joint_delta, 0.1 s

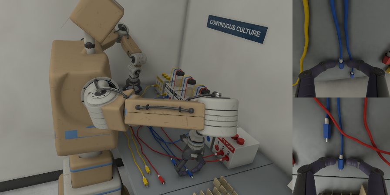R joints 108 42 -121 115 -66 2 160, 352 -294 -2, 0 0 -100, 100 2 0, 23, tips 0 -20 129, 0 19 130. L joints 114 43 -138 120 -76 -15 151, 339 443 0, 10 42 -90, -97 23 0, 24, tips 0 21 129, 0 -20 130. Torso joints 423. Base. Camera -56 -786 635, 34 82 -46, 94 -34 7

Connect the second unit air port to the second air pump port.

R499499500499501500499492t500504501i500496501 L497500500499503497501492t500498500i500505500 B500500500
